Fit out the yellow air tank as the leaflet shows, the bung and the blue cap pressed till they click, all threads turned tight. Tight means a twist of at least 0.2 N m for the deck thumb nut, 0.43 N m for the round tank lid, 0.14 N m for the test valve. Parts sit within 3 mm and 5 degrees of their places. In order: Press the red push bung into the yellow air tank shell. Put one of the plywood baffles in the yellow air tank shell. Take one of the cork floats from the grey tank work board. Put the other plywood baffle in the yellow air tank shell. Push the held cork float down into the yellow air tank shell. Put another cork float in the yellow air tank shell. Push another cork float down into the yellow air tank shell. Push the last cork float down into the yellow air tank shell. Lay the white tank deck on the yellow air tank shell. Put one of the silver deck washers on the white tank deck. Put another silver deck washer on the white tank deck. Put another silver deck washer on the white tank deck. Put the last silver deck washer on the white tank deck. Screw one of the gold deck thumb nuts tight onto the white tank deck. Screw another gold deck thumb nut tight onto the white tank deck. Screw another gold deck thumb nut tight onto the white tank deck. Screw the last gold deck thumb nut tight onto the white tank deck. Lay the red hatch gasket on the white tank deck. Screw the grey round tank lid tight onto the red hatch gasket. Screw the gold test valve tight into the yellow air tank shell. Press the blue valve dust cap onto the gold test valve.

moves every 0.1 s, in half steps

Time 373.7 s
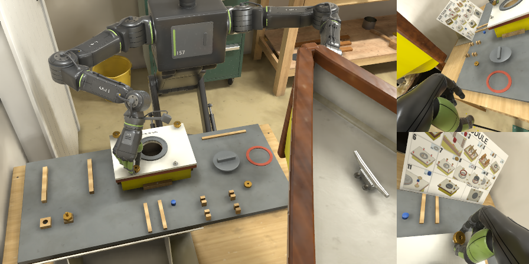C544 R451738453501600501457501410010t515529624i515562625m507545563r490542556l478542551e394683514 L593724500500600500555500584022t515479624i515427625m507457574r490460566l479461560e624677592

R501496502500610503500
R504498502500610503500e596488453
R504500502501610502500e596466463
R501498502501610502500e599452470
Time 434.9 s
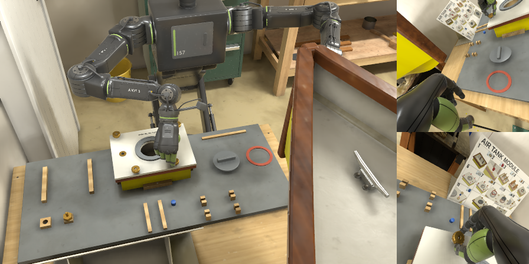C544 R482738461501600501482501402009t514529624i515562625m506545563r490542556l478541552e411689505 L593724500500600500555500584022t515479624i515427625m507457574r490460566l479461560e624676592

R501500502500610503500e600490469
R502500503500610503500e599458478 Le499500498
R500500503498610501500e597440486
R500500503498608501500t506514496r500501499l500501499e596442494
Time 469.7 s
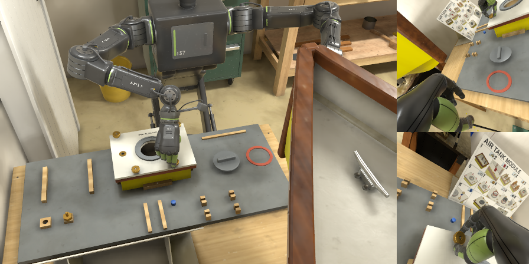C544 R482739461500600501484501401010t515529624i515563625m507545563r490542556l478542551e414672505 L593724500500600500555500584022t515479624i515427625m507457574r490460566l479461560e624675592

R498498501500610500500t502512497
R498498504500608500500i501490497
R498498504500608500500t503513497e592510485
R500500503501608502500e597488496
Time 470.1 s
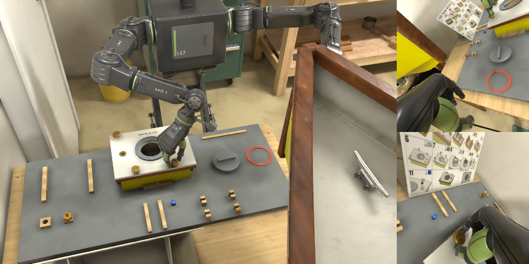C544 R482739461501600500423500436011t514528624i516562625m507545563r490543556l478542551e433673501 L593724500500600500555500584022t515479624i515427625m507457574r490460566l479461560e624676592

R500500503501608502500e600476504
R500498503500610500500
R498498501500602497500e560526499
R498498501500584497500
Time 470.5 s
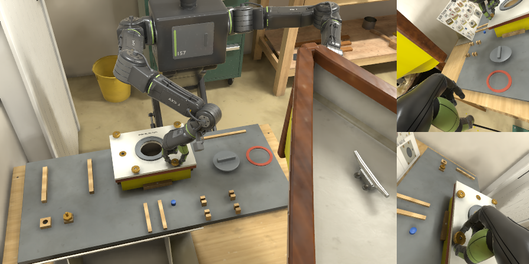C544 R483739461500600500402500520011t514529624i515563625m507545563r489543556l478542551e450673501 L593724500500600500554500584022t515479624i515427625m507457574r490460566l479461560e624676592

R498498501500558500500
R497498502500528500500
R497498502t505511497i501491497
Rt506512497i502490497
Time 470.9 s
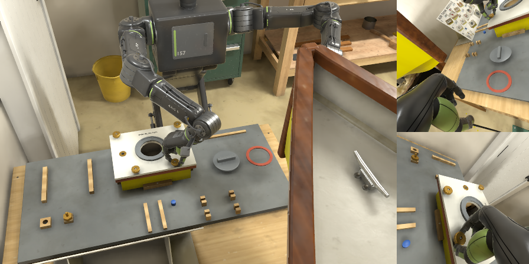C544 R483739461500600500411500545011t514528624i515563625m507545563r489543556l478542551e453676501 L593724500500600500555500584022t515479624i515427625m507457574r490460566l479461560e624676593

Rt505508498i501494498
R497498500500494500500t502505499i500496499
R496496498500480500500t500501500i500499500
R497496500502460499500t499498500i500501500
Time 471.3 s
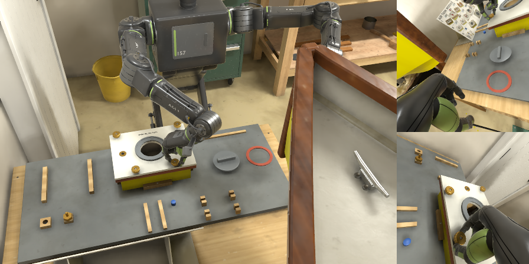C544 R483739461500600500408500539012t515528624i515564625m507545563r489543556l478542551e453676501 L593724500500600500555500584022t515479624i515427625m507457574r490460566l479461560e624676593

R496496501502440499500t499496500i500503500
R497496500504426499500t499495500i500505500m500500502r500499501l500499501e472472502
R497498500510422500500t500496500i500505500m500499506r500499502l500500503
R500498500514422502500i500504500m500498507r500498506l500499504e476476504
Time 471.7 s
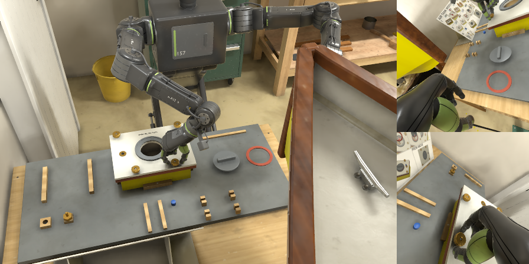C544 R482738461499600504401500488019t514523624i515569625m507545565r490542557l478542552e447671501 L593724500500600500555500584022t515479624i515427625m507457574r490460566l479461560e624676593

R500498497518422505500m499499507r500499504l501498506
R500498497522420511500m499500505r501497504
R503500498525422519500m500500502r501498503l501500502
R507500500527422525500m500500502r500499503l500500502e517490503
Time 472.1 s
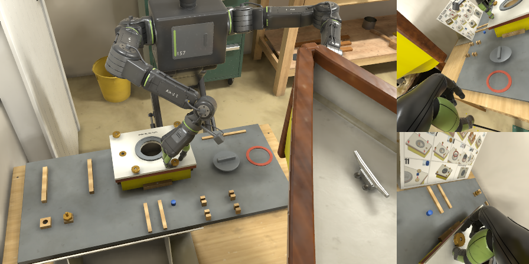C544 R483738460485597517425499434021t515522624i515572625m506543572r490539563l478540558e444668502 L593724500500600500555500584022t515479624i515427625m507457574r490460566l479461560e624676593

R508500501528422534500m500500502
R508502501526422545500
R511506505523420557500r500501501l501499501
R510506508515426560500r500501501e544512504
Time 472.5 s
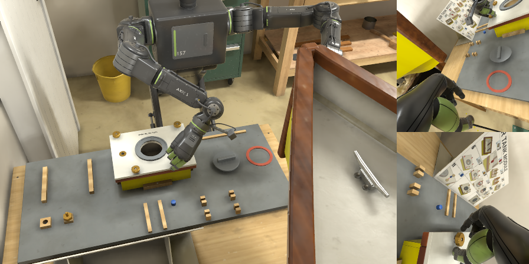C544 R484739460444582514475500403021t515522624i515572625m506543574r490539565l478539559e451666503 L593724500500600500555500584022t515479624i515427625m507457574r490460566l479461560e624676593

R506504508507444551500r500501501
R500504507502462538500e523512501
R498500504501482519500
hold
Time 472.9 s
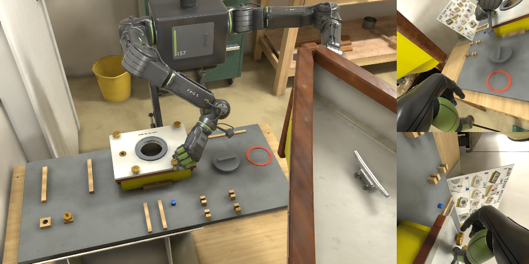C544 R484739461421562496506500400021t515522624i515572625m506543574r490540566l479539560e456668503 L593724500500600500555500584022t515479624i515427625m507457574r490460566l479461560e624676592

R498498501
hold
hold
hold
R500496507499484498500e483498497
